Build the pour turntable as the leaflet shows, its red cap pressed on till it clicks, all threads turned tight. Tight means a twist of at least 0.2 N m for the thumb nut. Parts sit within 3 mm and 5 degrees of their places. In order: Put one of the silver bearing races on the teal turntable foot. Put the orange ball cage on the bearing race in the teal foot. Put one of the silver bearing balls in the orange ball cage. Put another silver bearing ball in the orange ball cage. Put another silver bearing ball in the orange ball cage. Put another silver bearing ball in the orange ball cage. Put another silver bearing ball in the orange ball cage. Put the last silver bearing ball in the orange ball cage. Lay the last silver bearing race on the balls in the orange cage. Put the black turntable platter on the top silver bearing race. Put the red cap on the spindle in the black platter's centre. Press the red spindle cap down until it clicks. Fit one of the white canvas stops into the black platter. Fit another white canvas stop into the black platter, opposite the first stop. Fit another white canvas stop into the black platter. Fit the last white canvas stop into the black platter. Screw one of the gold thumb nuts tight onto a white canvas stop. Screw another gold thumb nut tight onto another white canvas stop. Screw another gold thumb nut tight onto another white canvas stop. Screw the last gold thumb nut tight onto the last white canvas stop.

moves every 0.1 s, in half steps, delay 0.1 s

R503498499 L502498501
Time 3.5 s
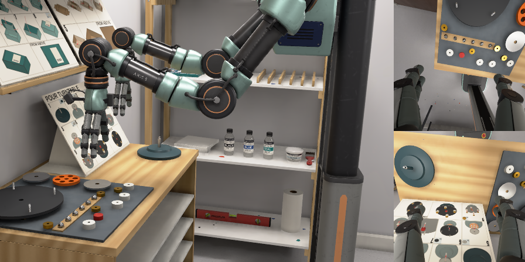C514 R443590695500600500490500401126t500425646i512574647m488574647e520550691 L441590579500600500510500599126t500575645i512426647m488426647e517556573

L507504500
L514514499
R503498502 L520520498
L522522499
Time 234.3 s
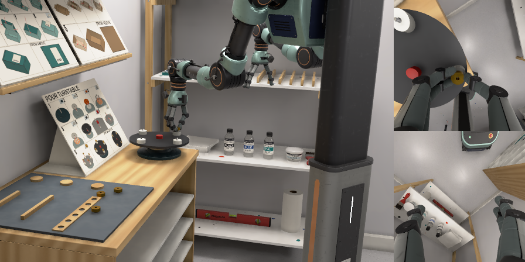C514 R574588834500600500418500443126t500425646i512574647m488574647e617549770 L481622763499600500569500572014t500515645i512486646m488482645e525556695

L387496514
L385498485
L393498452
L407498426
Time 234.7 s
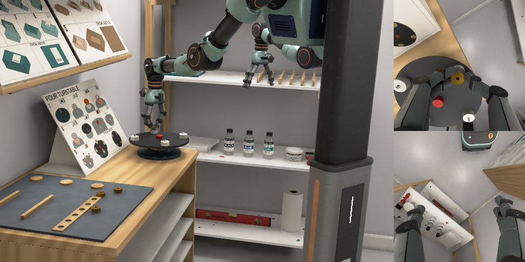C514 R574588834500600500418500443126t500425646i512574647m488574647e617549770 L458622762499600501569500572014t500515645i512486646m488482645e507544700

L430498402
L454498386502500501500
L486500380
L515500381
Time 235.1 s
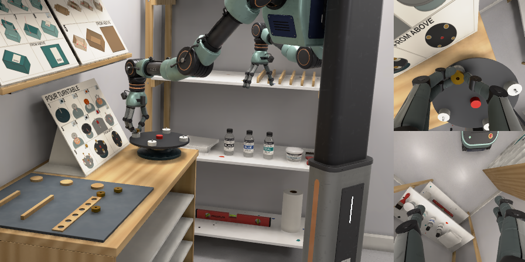C514 R574588834500600500418500443126t500425646i512574647m488574647e617549770 L447622740499600502569500572014t500515645i512486646m488482645e503552682

L548500393
L576500404
L600500427
L615500452
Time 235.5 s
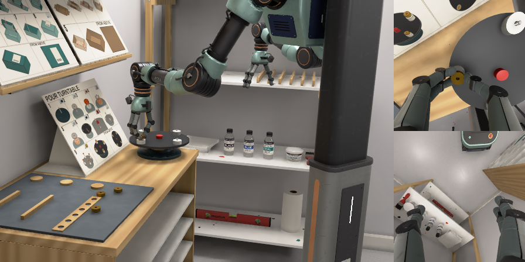C514 R574588834500600500418500443126t500425646i512574647m488574647e617549770 L460622721498600502569500572014t500515645i512486646m488482645e511561658

L625500486
L623500516
L617500549
L599500576
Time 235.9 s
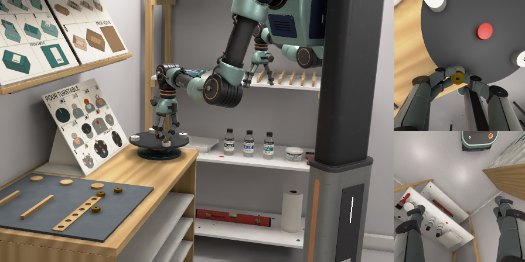C514 R574588834500600500418500443126t500425646i512574647m488574647e617549770 L484622722498600502569500572014t500515645i512486646m488482645e530567656

L571500599
L545500611
L512498617
L482500613
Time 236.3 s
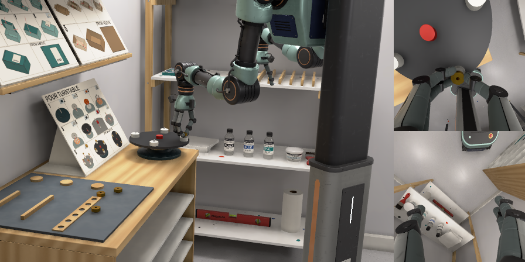C514 R574588834500600500418500443126t500425646i512574647m488574647e617549770 L494622745499600501569500572014t500515645i512486646m488482645e539566677

L449498605
L426498589
L405496562
L395498535
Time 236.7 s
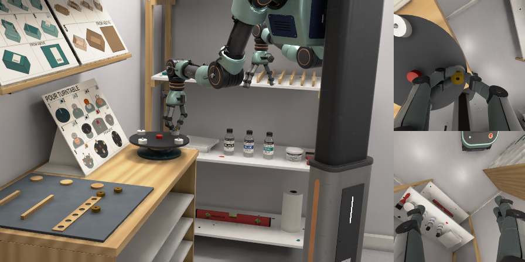C514 R574588834500600500418500443126t500425646i512574647m488574647e617549770 L480622763499600501569500572014t500515645i512486646m488482645e524555696

L385498506
L386498476
L394498443
L413498420
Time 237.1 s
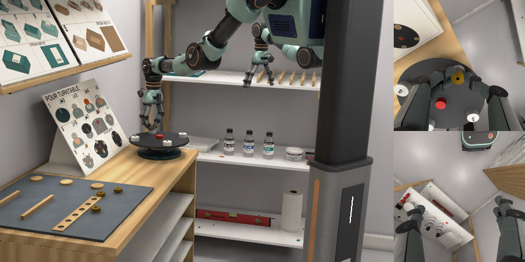C514 R574588834500600500418500443126t500425646i512574647m488574647e617549770 L456622761499600501569500572014t500515645i512486646m488482645e506544699

L438498397
L463498382
L497500377
L526500383
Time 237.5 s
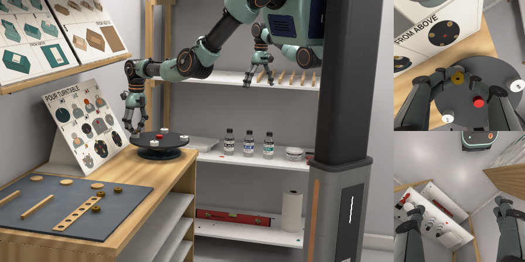C514 R574588834500600500418500443126t500425646i512574647m488574647e617549770 L447622738498600502569500572014t500515645i512486646m488482645e503553680

L556500398
L583500412
L606500433
L620500460
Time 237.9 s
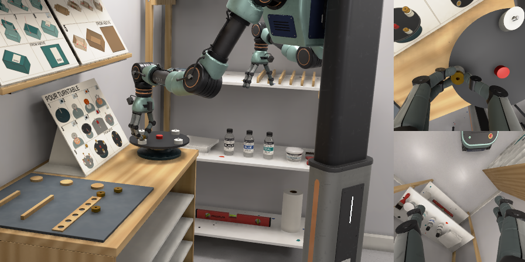C514 R574588834500600500418500443126t500425646i512574647m488574647e617549770 L461622720498600502569500572014t500515645i512486646m488482645e512562656

L624500495
L622500526
L608500558
L592500583
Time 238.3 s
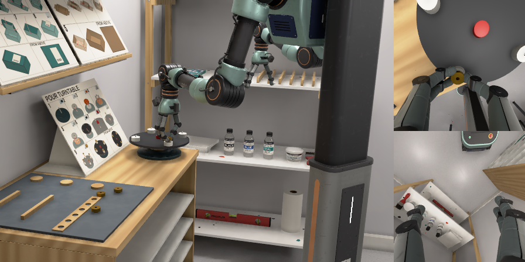C514 R574588834500600500418500443126t500425646i512574647m488574647e617549770 L485622723498600502569500572014t500515645i512486646m488482645e531568657

L566500605
L534500614
L502498618
L471500611t500477488i500518492m500517493
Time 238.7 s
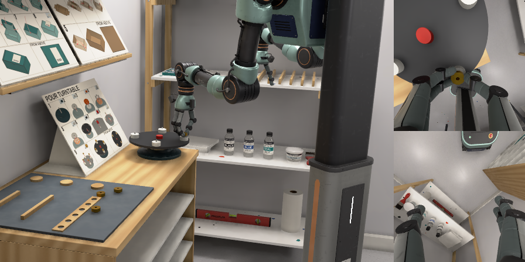C514 R574588834500600500418500443126t500425646i512574647m488574647e617549770 L493622747499600501569500572014t500515645i512486646m488482645e538565679

L443498599
L419498580
L398498553
L388498524
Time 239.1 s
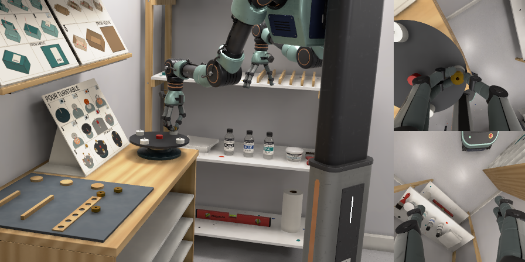C514 R574588834500600500418500443126t500425646i512574647m488574647e617549770 L478622764499600501569500572014t500515645i512486646m488482645e522554697

L383498493
L389498464
L403498432
L421498411
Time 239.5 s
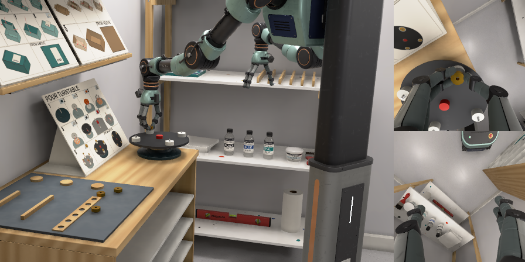C514 R574588834500600500418500443126t500425646i512574647m488574647e617549770 L454622759499600501569500572014t500515645i512486646m488482645e505544698

L448500392
L477498383
L509500384
L536500389
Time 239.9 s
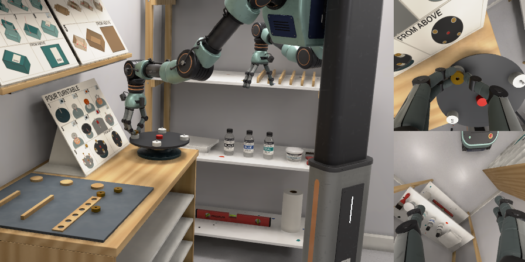C514 R574588834500600500418500443126t500425646i512574647m488574647e617549770 L448622737498600502569500572014t500515645i512486646m488482645e504554678

L564500401
L589500418
L608500444
L621500473
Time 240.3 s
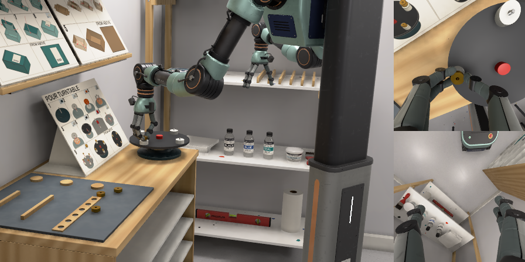C514 R574588834500600500418500443126t500425646i512574647m488574647e617549770 L463622719498600502569500572014t500515645i512486646m488482645e513562655

L623500504
L618500536
L604500564
L584500590
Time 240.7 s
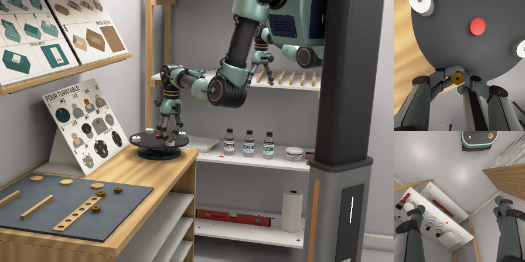C514 R574588834500600500418500443126t500425646i512574647m488574647e617549770 L487622725498600502569500572014t500515645i512486646m488482645e533568658

L556500606
L526500616
L504498598
L499498553
